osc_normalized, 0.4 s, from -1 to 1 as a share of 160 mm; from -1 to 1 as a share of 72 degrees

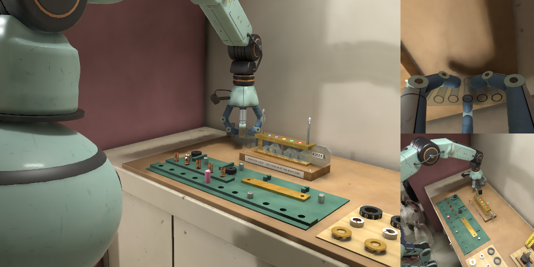R 628 165 25, -1 0 -100, 76 65 -1, 28, tips 0 -20 131, 16 5 129, -25 15 132. Base. Camera -265 -565 341, 68 68 -26, 71 -70 1

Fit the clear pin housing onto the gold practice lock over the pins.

[0.000, 0.000, 0.018, 0.000, 0.000, 0.000, 0.82, 0.000, -0.013, 0.013, 0.020, 0.029, 0.031, -0.017, 0.005, 0.011, 0.000, 0.000, 0.000]
